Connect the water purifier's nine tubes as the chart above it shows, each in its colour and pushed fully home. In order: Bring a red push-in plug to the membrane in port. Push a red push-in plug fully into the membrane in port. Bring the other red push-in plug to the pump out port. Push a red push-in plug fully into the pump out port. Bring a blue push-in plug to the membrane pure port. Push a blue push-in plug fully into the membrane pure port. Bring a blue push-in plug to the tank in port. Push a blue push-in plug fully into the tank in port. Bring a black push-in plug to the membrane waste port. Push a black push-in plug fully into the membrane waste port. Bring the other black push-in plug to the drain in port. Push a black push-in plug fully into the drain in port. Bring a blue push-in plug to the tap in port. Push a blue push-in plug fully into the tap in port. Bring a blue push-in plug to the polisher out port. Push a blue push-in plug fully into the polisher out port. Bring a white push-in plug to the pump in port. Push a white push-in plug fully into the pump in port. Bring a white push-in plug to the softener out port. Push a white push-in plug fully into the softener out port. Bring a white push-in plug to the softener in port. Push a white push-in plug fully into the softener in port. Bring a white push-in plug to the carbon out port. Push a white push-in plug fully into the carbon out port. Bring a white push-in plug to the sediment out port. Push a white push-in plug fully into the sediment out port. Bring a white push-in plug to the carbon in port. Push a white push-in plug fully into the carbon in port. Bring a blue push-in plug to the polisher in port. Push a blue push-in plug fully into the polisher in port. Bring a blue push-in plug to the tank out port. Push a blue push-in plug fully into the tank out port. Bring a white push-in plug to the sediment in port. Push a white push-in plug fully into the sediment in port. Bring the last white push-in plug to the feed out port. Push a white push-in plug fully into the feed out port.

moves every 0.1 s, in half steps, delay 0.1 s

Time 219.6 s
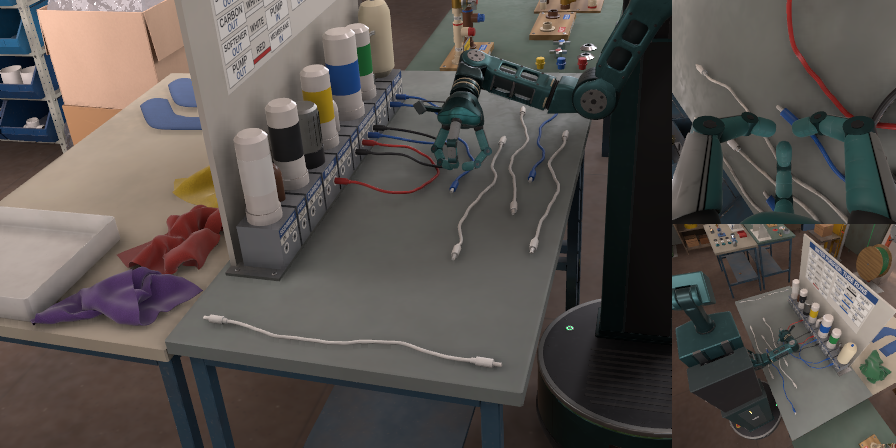C530 R541708640481582446528557577022t500481637i517510636m483510637e617681660

R495530492
R498526496
R499516497
hold
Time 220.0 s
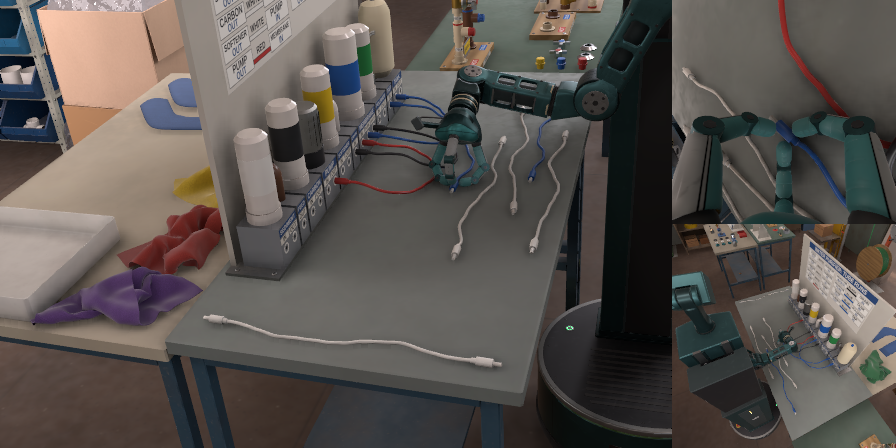C530 R539714637480582446528558577022t500481637i516509636m484510636e617681659

hold
Rt500502500
Rt500506500i496498501m504498501
hold
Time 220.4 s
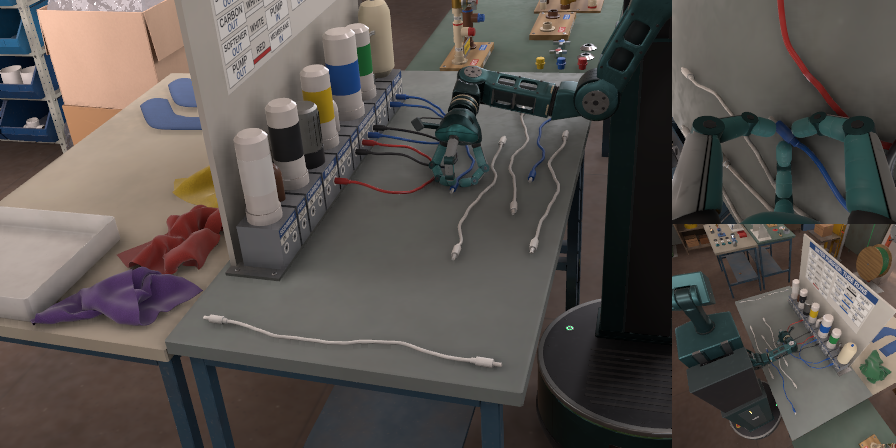C530 R539714637480582446528557577021t500481637i516509636m484509636e617681659

Rt500505500i496498500m504498500
Rt500500499i499500499m501500499
Rt500502498i496498497m504498497
Rt500503498i495497497m505497497
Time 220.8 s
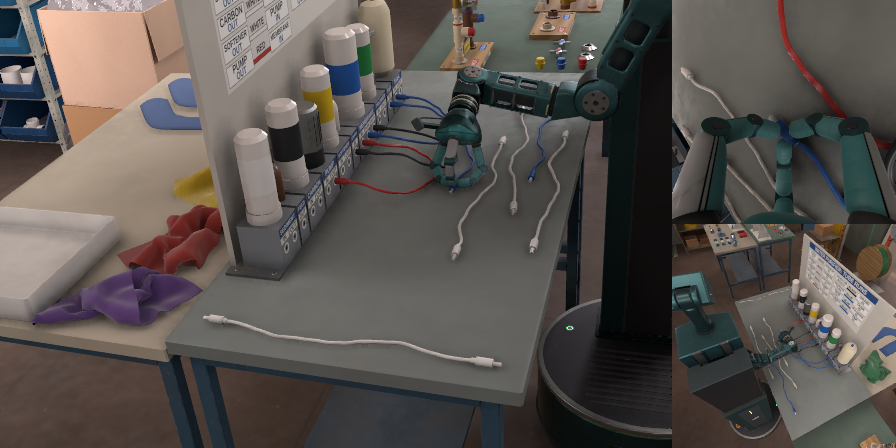C530 R539714638480582446528557577014t500486637i514508637m486508637e617681659

R501494498i494497497m505497497
R501476498t500503499i494496496m506496496
R500460500i493496495m507496495
R500456500t500502499i492496494m508496494
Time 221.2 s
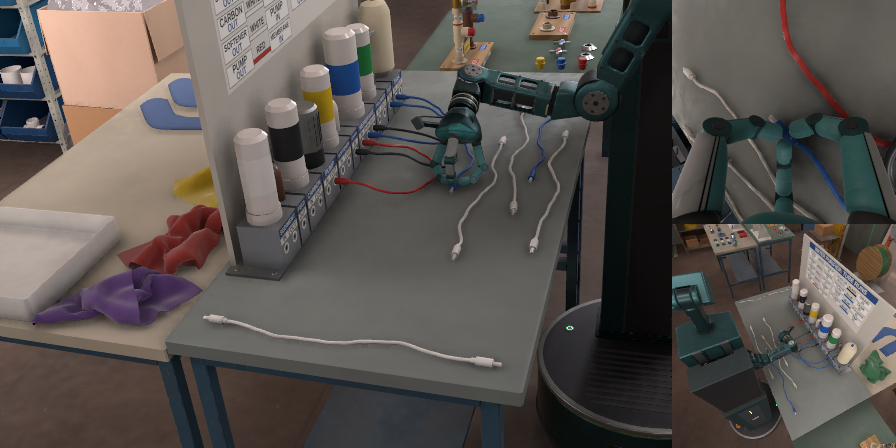C530 R539712637480582446528557577012t500489635i513508637m486508637e617681659

R502468501i491495494m509495494
R500486500t500502499i490495493m510495493
R500496500i490494492m510494493
Ri489494491m511494492
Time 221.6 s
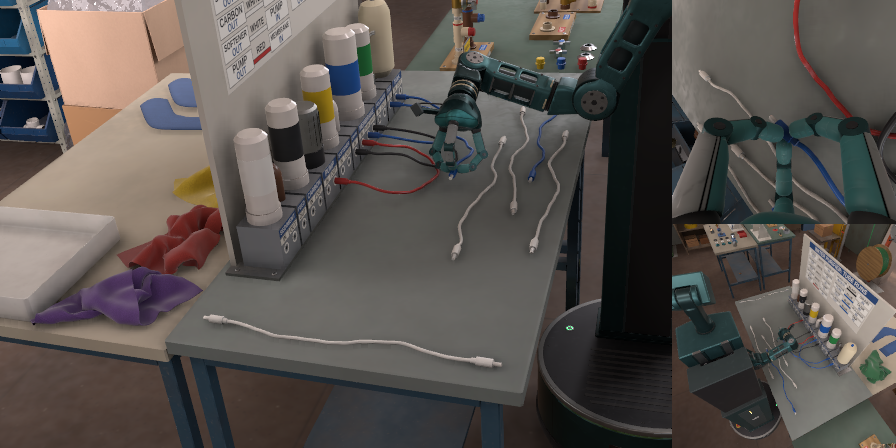C530 R539706637480582446528557577011t500490634i513508637m487508636e617680659

Rt500502499i488494490m512494491
Ri487493490m513494490
Ri486493489m513493490
Rt500502500i485493489m514493489
Rt500502500i485493488m515493489
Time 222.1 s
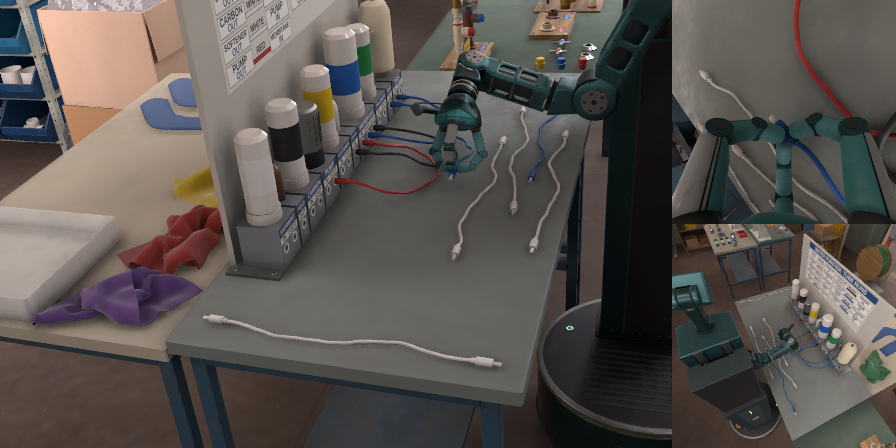C530 R539706637480582446528558577010t500492633i513508637m487508636e617680659

R500498504500504500500i484492487m516493488
R494490522499514502500i484493487m516493488
R489484542498526503500i485493488m515494489
R485480564497538505500t500500501i485494488m514494489
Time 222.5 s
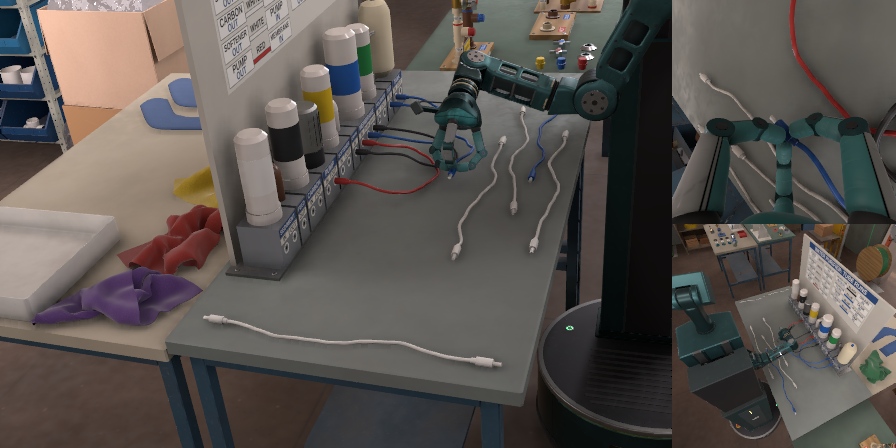C530 R539705639478582447531558575009t500493632i513508637m487508637e618681660

R483480576499548506500t500499502i486494489m514495490
R483484583500552507500i486495489m514495490
R482488585500552507500i486495489m514495490
R484492586503552507500i486495490m514496490
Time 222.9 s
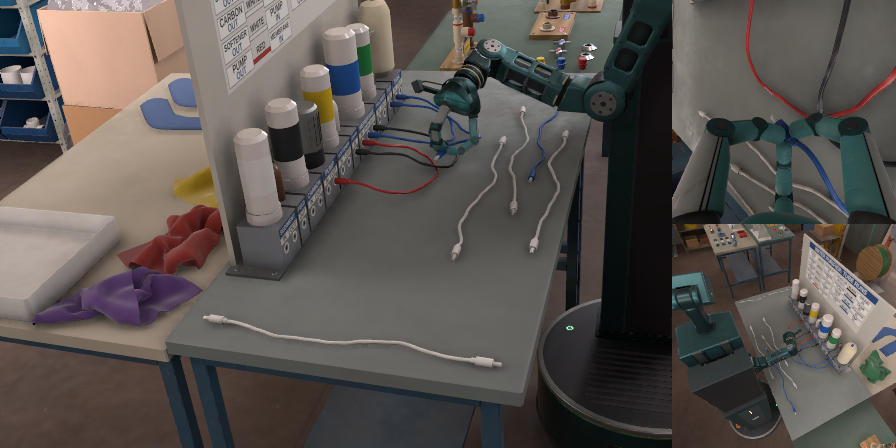C530 R535701655458580456551561561009t500492633i513508637m487508637e624683661

R484494586506554506500t500499502i486496490m514496490
R484494586508554507500i486496490m513496490
R486494587510552506500t500498502i486496490m513496491
R486496590513552505500i487496490m513496490
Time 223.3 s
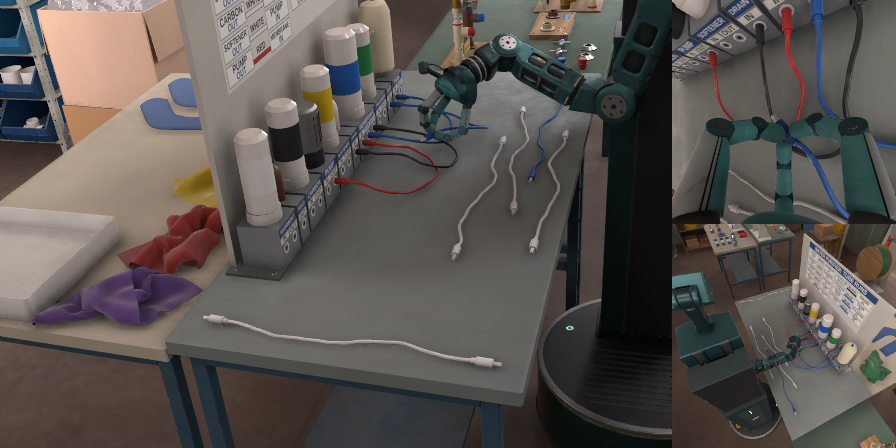C530 R531699674442578478568562539010t500491634i513508637m487508637e630685660

R486498590516552505500i487496491m513497491
R488498586519550507500i487496491m513497491
R491500585525548505500i487496490m513496491
R494504585527546505500i486496490m513496490
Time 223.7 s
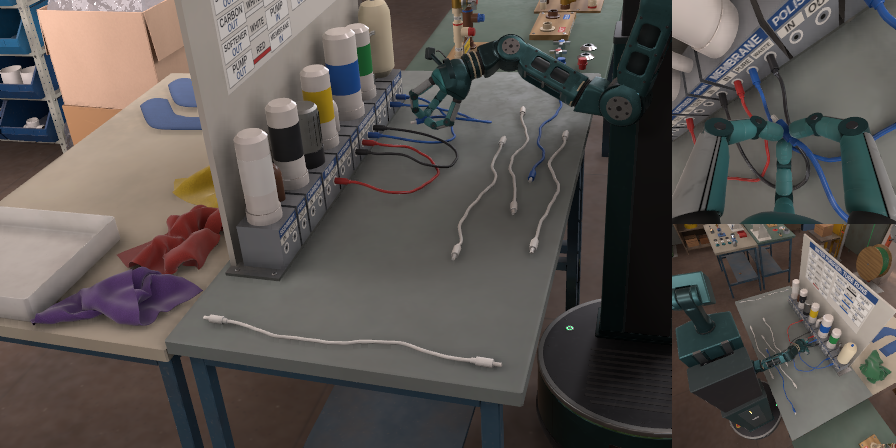C530 R528699694436576509576562518011t500490635i513508637m487508636e632685658

R490508583532544505500i486496490m513496490
R478522580535538504500i486496490m513496490
R464532572531528502500i486496490m513496490
R455534552521516501500i486496490m513497491
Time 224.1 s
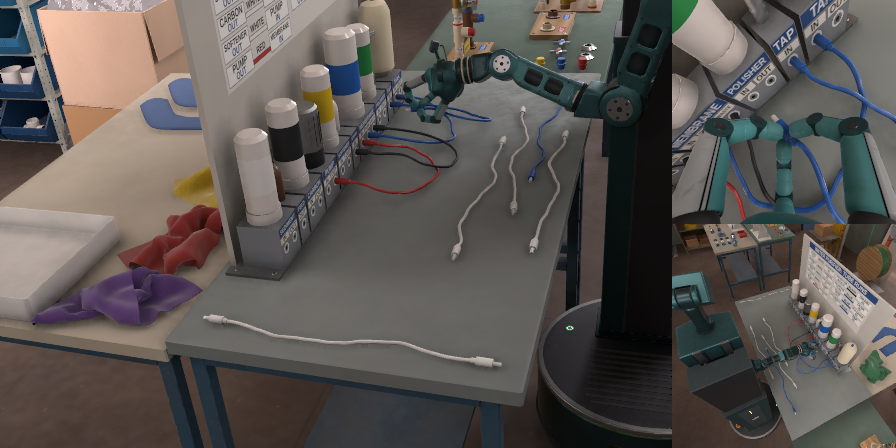C530 R526700713442568544578562507010t500490635i513508636m487507636e630685658

R455526529512508500500t500501500i486496490m514496490
R472514511t500502499i486496489m515496489
Ri485496489m514496490
Ri485496489m514496490
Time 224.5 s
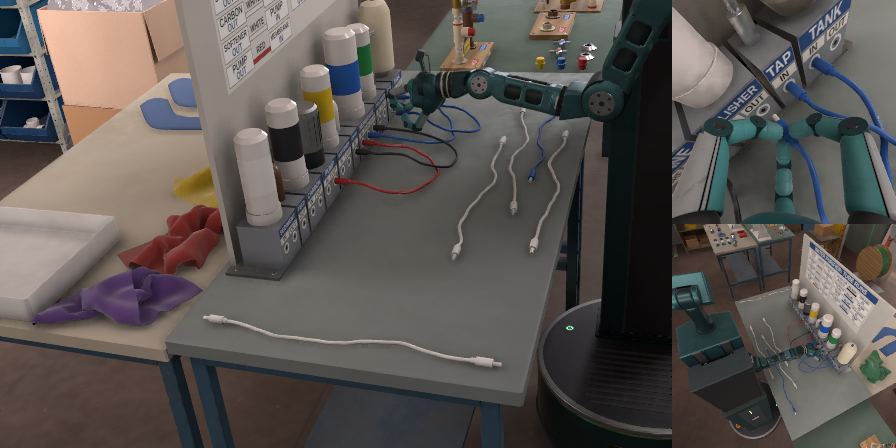C530 R518706721446563556578562507011t500489636i513508636m487507636e622682661

Ri485496489m514496490
Ri485496489m515496490
R497502501500498500500i485496489m515496490
R494502499501494503500i485496489m515496490
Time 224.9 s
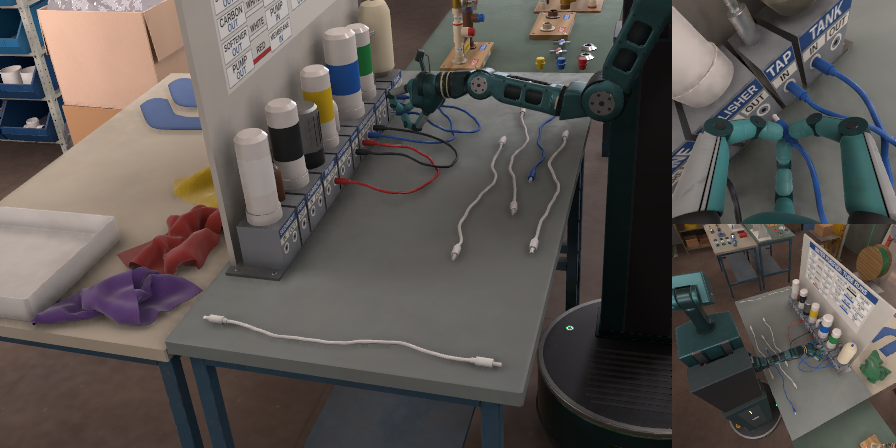C530 R518706721445563556578562507011t500489635i513508636m487508636e622682661

R491498499503490507500i485496489m515496490
R487498502503490507500i485496489m515496490
R486496503501492505500i485496489m515496490
R489498503i485496489m515496490
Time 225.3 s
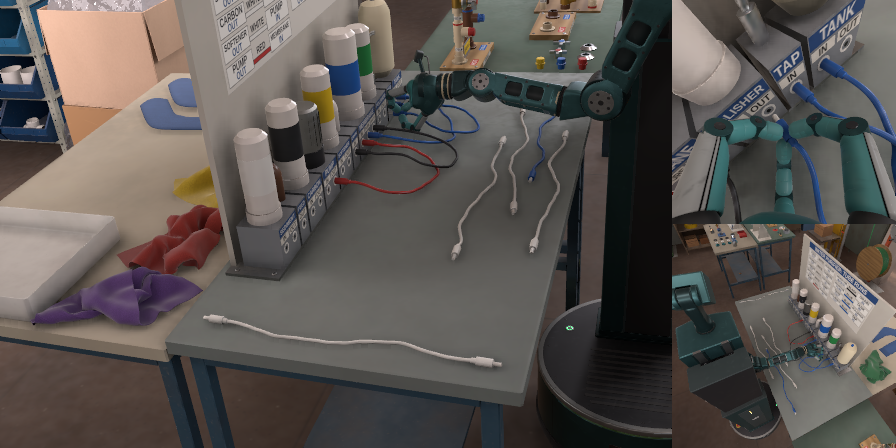C530 R516706721440560553576564512011t500489635i513508636m487507636e622682662

R495500501i485496489m515497490
R495500501i485496489m515497490
Ri485496489m515497489
R495498501i485496490m515497490
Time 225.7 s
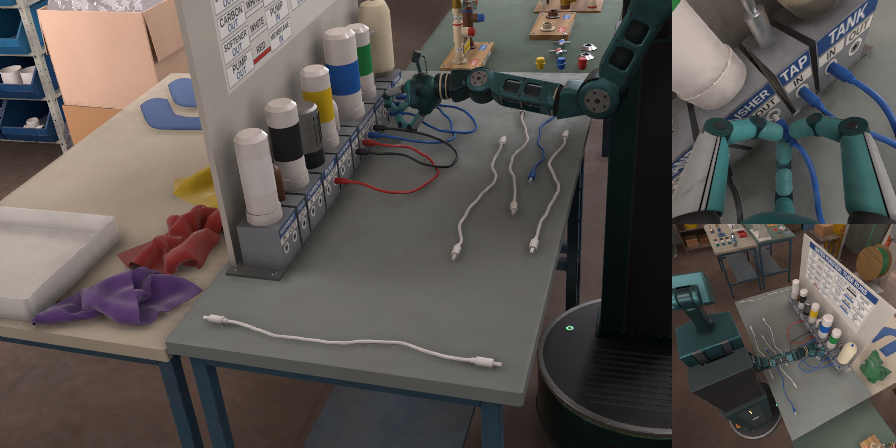C530 R514706721439559552575565514011t500489635i513508636m487508636e621681663

R495500501i485496490m515497490
Ri485496489m515497489
Ri485496489m516496489
Ri485496489m516496488
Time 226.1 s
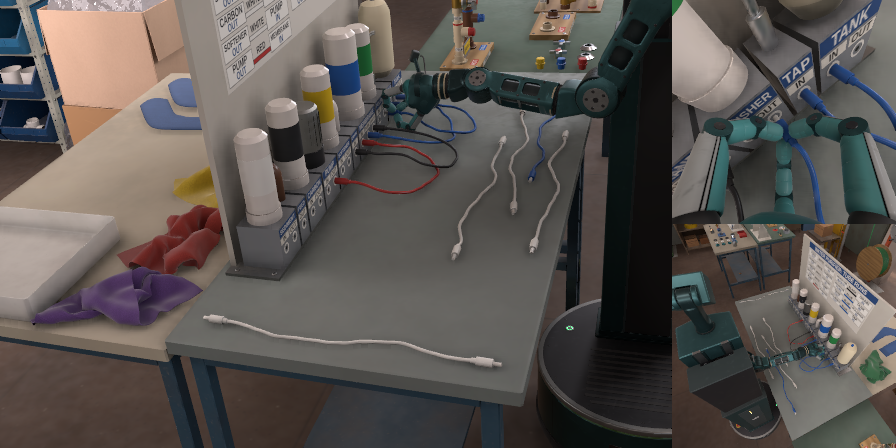C530 R513705722439559552575565514011t500489635i513508636m487507636e620681663

Ri484496489m516496489
R497500501501498503500i484496489m516496489
R497500501503494507500i484496489m516496489
R497502501504492509500i484496489m515497489
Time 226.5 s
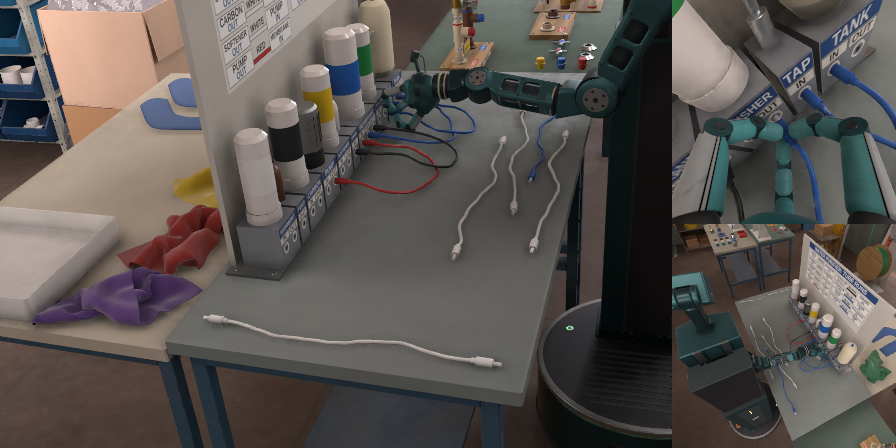C530 R513705722438559552574566514011t500489635i513508636m487507636e620681663

R498500503505492512500i485496489m515497489
R492498505i485497489m515497489
R488498505500498504500i485497489m515497490
Ri484496489m516496489
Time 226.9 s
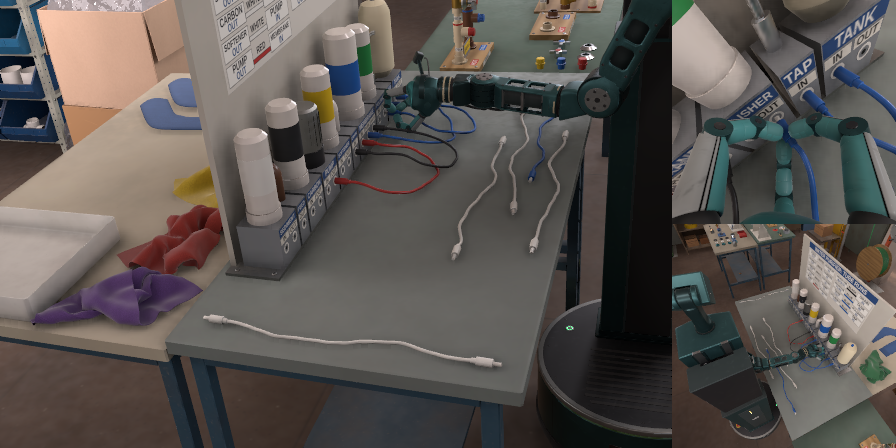C530 R513706722432553550569570519010t500489635i513508636m487507636e621681664

R493500503t500502499i483496489m516496489
Rt500503499i482495487m518495487
Ri482495487m518495487
Ri486495491m514495491
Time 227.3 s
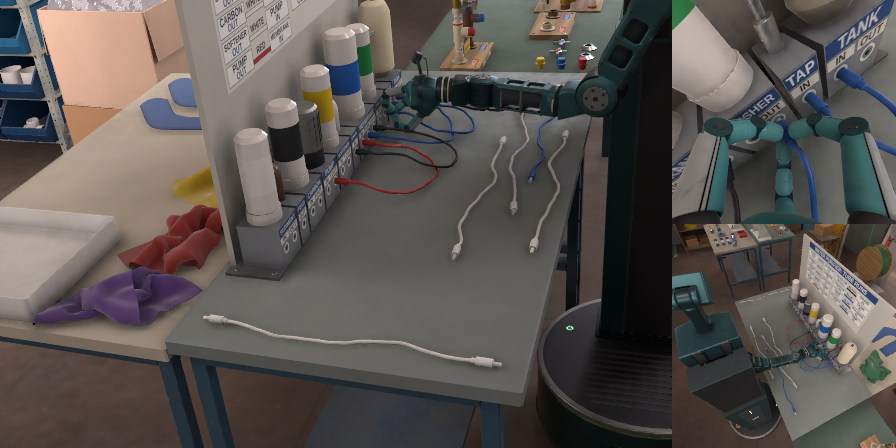C530 R512705722431553550568571519010t500490635i513508635m487507635e620681664

R496498502t500501499i495498497m505499497
R499498502t500499500i501500500m499500500
Rt500498500
Rt500497500i502501500m498501500
Rt500497500i502501500m498501500
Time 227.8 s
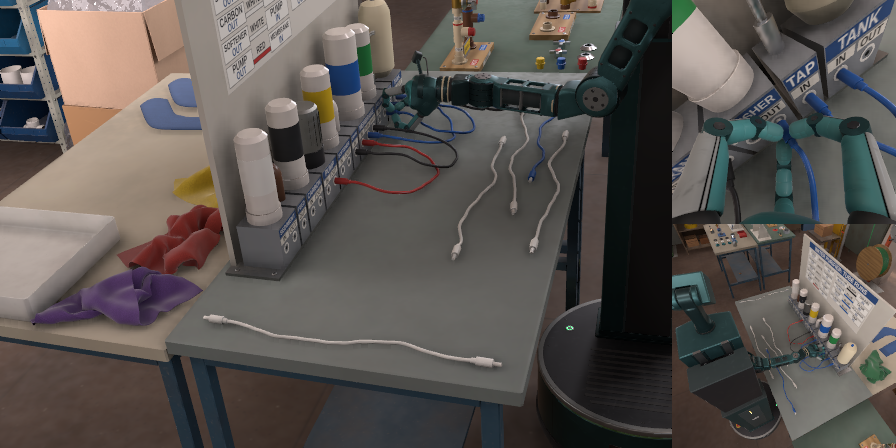C530 R512705722431553550568571519011t500490635i514508636m486508636e620681664

Rt500494500i504502500m496502500
Rt500494501m496502500
Rt500495501i502501500m496502500
R504502498501500505500t500495502i500500501m499500501
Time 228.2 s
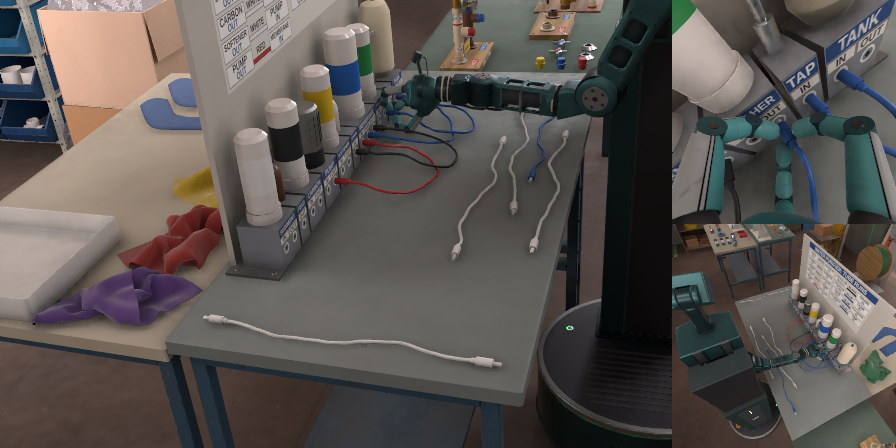C530 R512705722431553550568571519020t500484634i517510636m483510636e620681664

R509502496503500511500t500495503
R514504497505500512500t500497502
R515502498506500513500t500499500m501499500
R512500500t500501499
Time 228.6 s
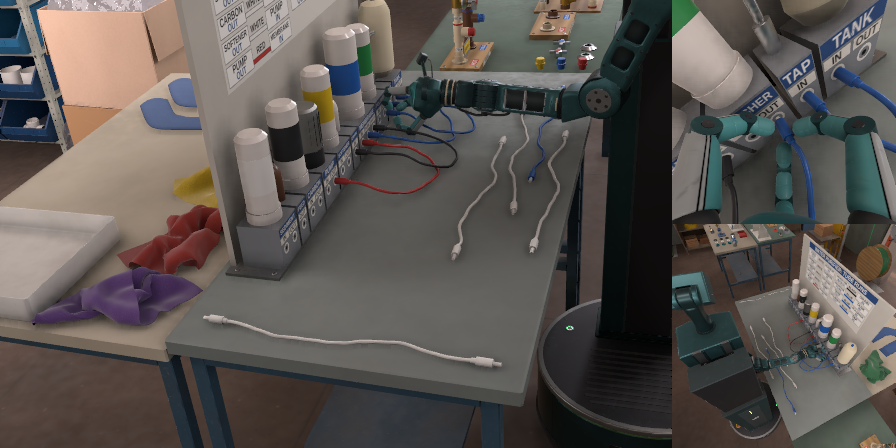C530 R513705722428548551564574521025t500479637i517510637m482511637e622682663

hold
hold
hold
hold
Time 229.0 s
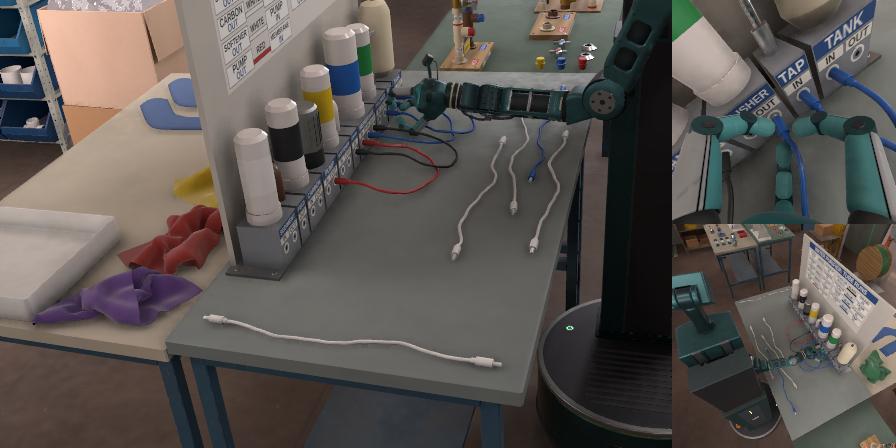C530 R515705722427544552561576522024t500480636i517510637m482510637e624683663

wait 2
Rt500505500i496497500m504497500
hold
Ri495497500m504497500
Rt500504500i495497500m505497500
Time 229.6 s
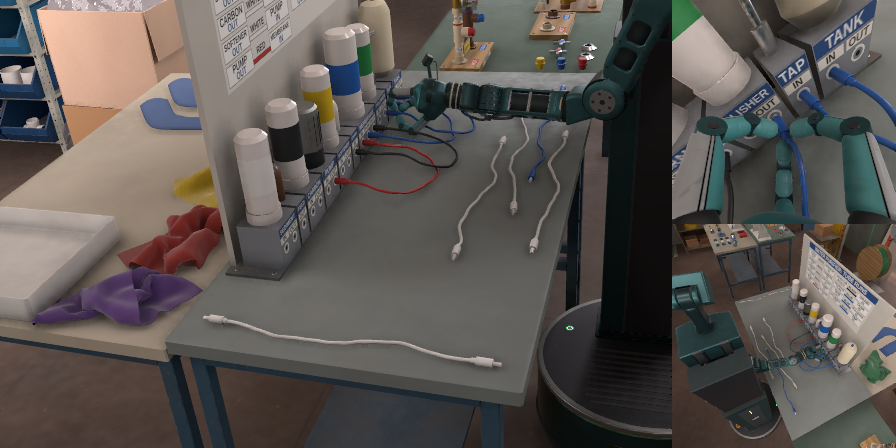C530 R514705722427544552561576522017t500483636i515508637m485509637e624683663

Rt500504500i495497500
Rt500504500m500500499
Rt500499500i498499499m502499499
Rt500504497i493496494m508495494
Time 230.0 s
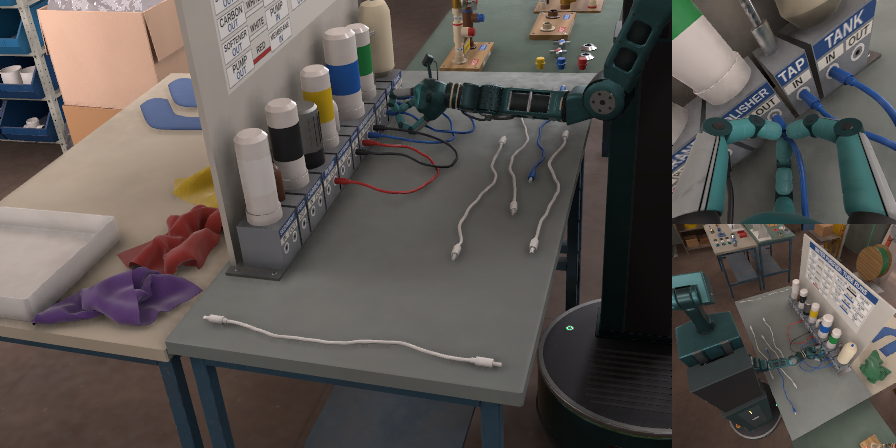C530 R515705722427544552561576522009t500488636i510506637m487507637e624683662

Rt500508494i487492489m515491490
Rt500513490i481489483m520488483
Rt500511492i484491486m517490486
Rt500509494i485492488m516491488
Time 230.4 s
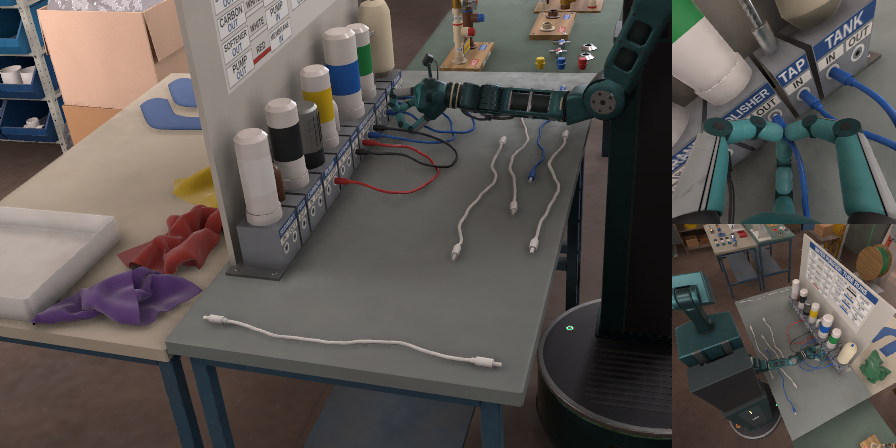C530 R515705721426544552561576522006t500490634i509505636m489506636e624683662

Ri485491487m516491487
Ri484491487m517490487
Rt500507496i484490486m517490486
Rt500506497i484491487m516491487
R493500503t500505497i485491488m516491488
R491500504t500505498i486492489m515492489
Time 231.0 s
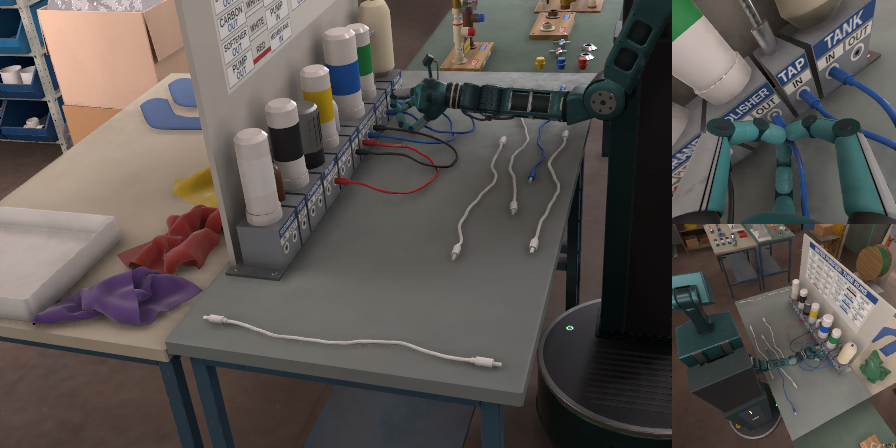C530 R515705721427544552561576522003t500493632i509505636m489506636e624683662

R485498505t500504498i487492490m514492490
R482500508i487493490m513492490
R478500510t500503499i488493491m513493491
R473498510
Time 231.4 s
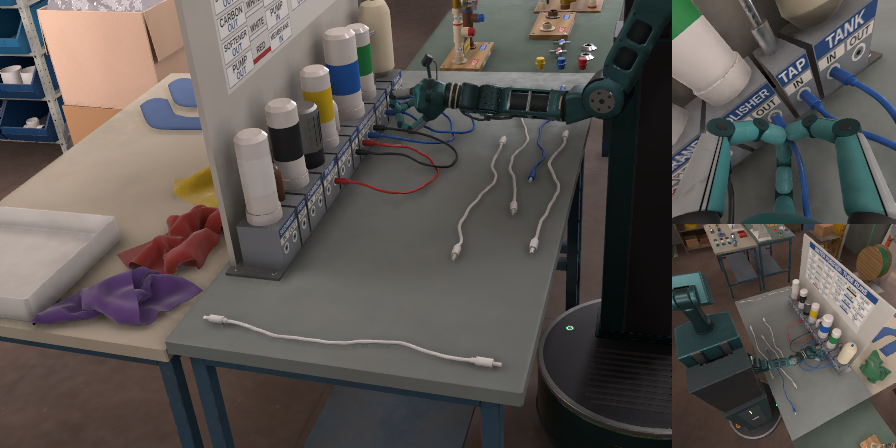C530 R514705722427544552561576522003t500493632i509505636m489506636e623682663

R477500507
R480498507t500504499i486492490m514492490
Rt500505498i485492489m515491489
hold
